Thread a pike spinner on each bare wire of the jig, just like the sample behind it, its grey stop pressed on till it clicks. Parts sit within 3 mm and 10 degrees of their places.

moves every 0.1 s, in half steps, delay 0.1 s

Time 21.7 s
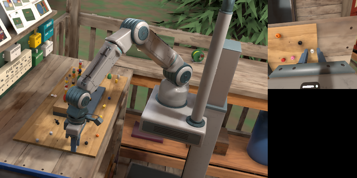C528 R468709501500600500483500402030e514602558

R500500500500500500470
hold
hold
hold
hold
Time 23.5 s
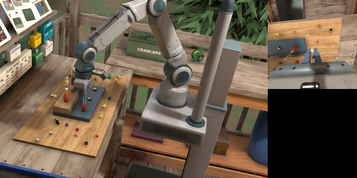C528 R468679540500600500483499402012e529578584

R498462589
R499470579
R501486557
R501500535
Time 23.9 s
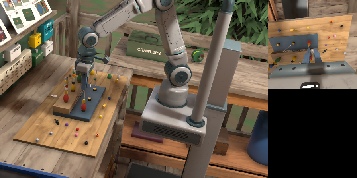C528 R468671558500600500483500402012e538573593

R500504514
hold
R500500500
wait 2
R498504501
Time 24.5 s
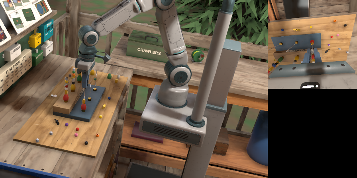C528 R468672561500600500483500402012e539572595

R498510501
R498512501
R500512500
R500520500
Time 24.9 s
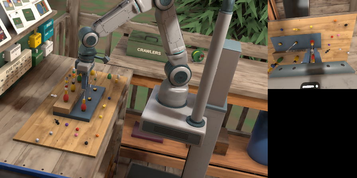C528 R468673561500600500483500402012e538573595

R500530500
R501546502
R501558502
R500550500
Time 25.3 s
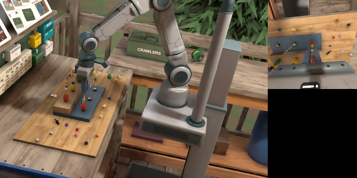C528 R468680562500600500483500402012e535574594

R500532500
R502514499
hold
hold
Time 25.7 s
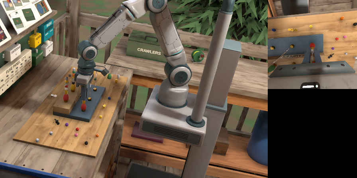C528 R468688561500600500483500402012e531576593

hold
R500500500500500500518
hold
hold
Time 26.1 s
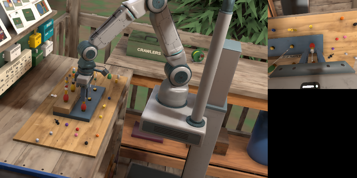C528 R468688561500600500483500402030e531576593

hold
R501492502500498500500
R501478502500494500500
R500456500500488500500
R499432498500480500500
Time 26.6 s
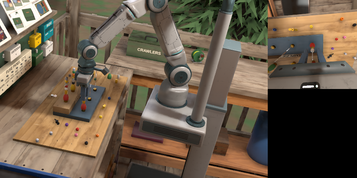C528 R468686562500600500485500401030e532576593

R498414494500476500500
R500406488500474500500
R498430468500472500500
R496476438500472500500
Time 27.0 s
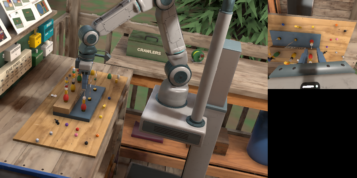C528 R468668560500600500502500400030e540572595

R493522423502472499500
R495552425502472499500
R496566431499472498500
R497572436497472499500
